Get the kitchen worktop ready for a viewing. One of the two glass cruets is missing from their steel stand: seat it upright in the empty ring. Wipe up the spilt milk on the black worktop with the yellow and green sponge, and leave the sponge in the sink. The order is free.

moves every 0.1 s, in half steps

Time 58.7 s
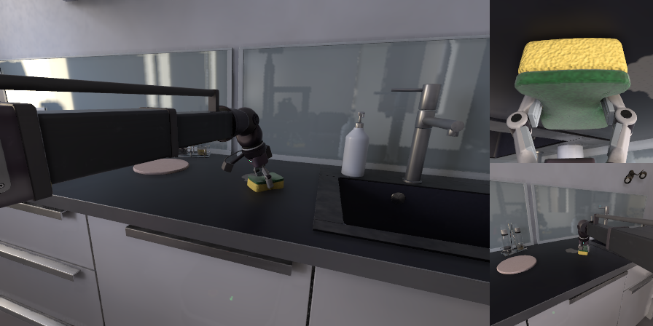C515 R520559421533593516457500590047e492513392

hold
hold
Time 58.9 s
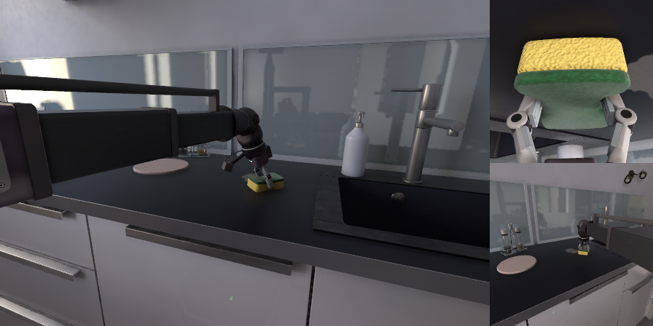C515 R520559421533593516457500590047e492513392

R501500498
R501490498e498490499
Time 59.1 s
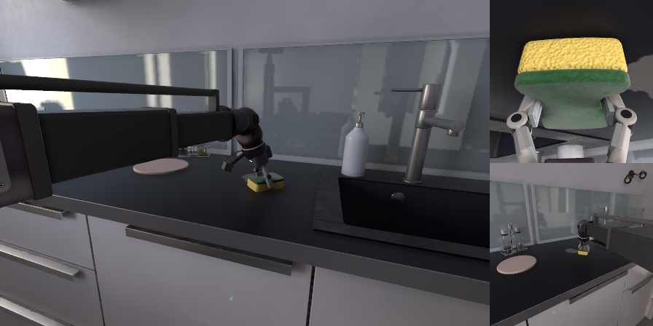C515 R520559421533593516457500590047e492513392

R503474499e500474500
R503462499e500462500
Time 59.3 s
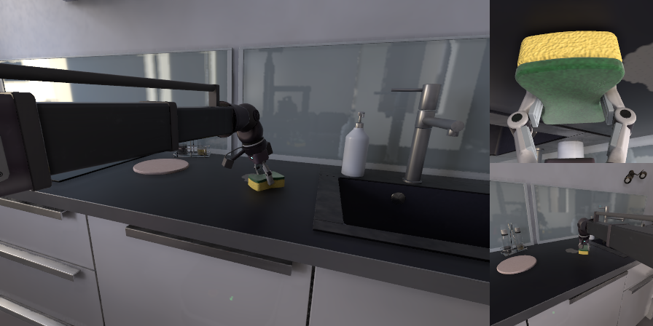C515 R521555421533593516457500590046e492511392

R500462500e500462500
R500472500e498474499
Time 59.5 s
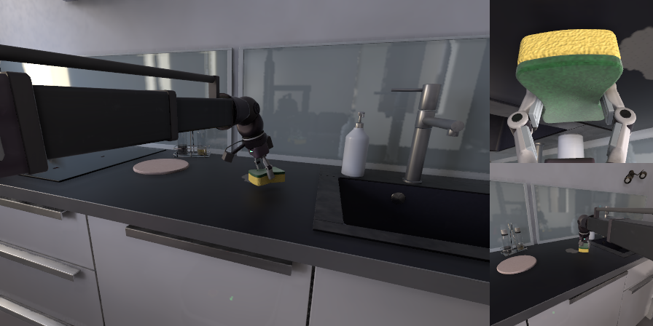C515 R521551421533593516457500590046e492506392

hold
hold
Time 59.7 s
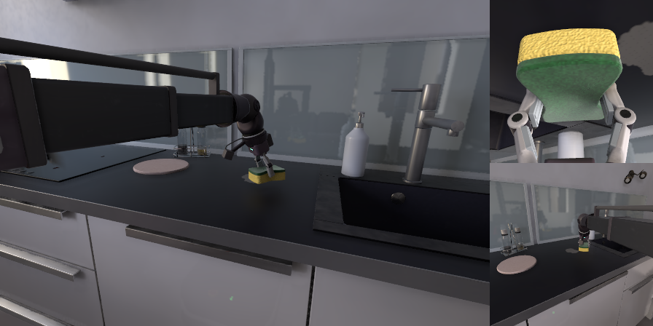C515 R521550421533593516457500590046e492505392

hold
hold
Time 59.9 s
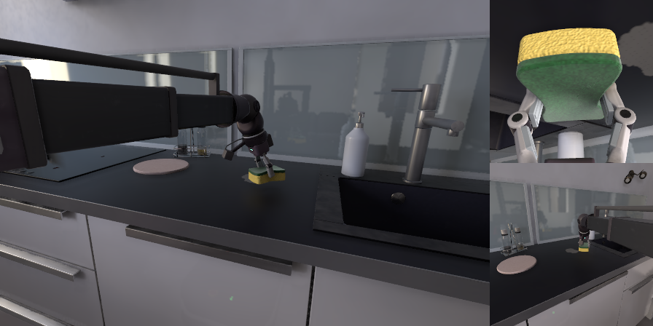C515 R521550421533593516457500590046e492505392

R520500490
R545502480498500504500
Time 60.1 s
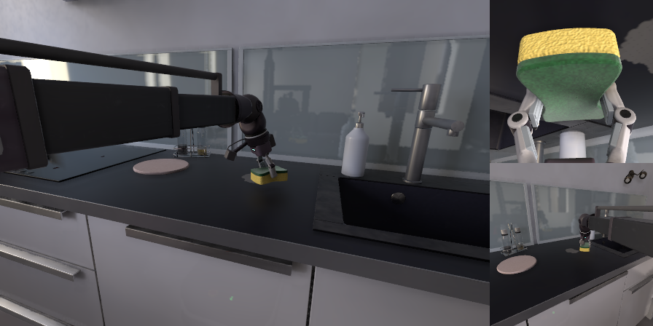C515 R524551419533593515457500590046e493505391

R569504467497500505500
R585504462497498505500
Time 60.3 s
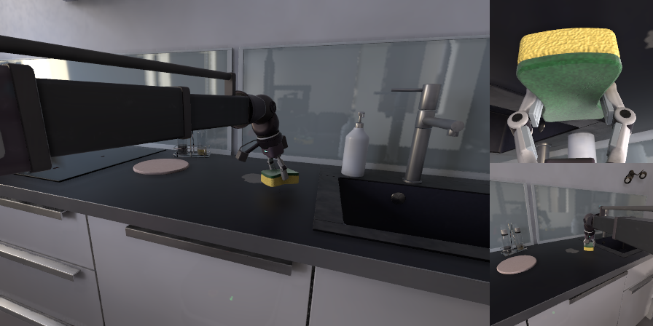C515 R532551415530594514457500590046e501505389

R590504457497498505500
R590504457496500507500
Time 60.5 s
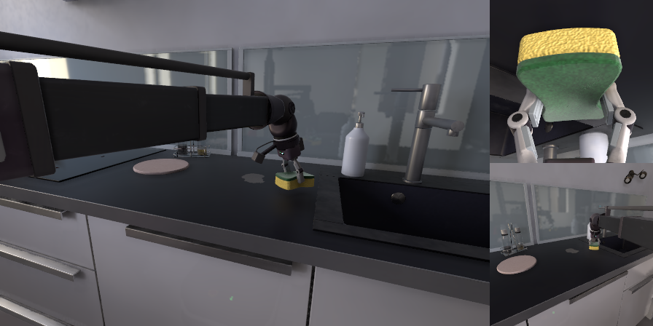C515 R542551411528595514456500590046e511505385

R592504458496500507500
R592504458497500505500
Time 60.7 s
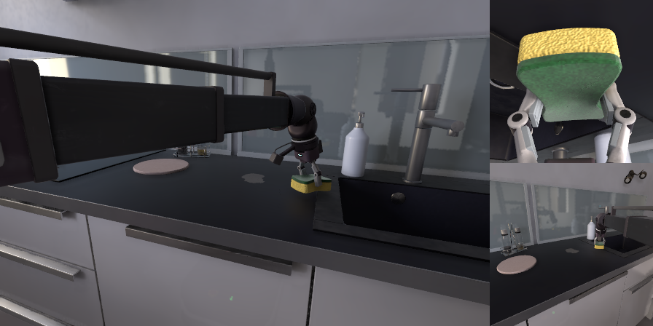C515 R553552406525596513456500590046e522505382

R589502459497500505500
R590502457496498507500
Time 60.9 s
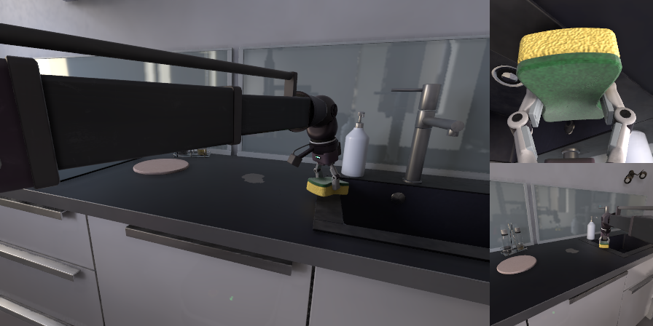C515 R563552401523597512456500590046e532505378

R590504457494498508500
R590504457494500508500
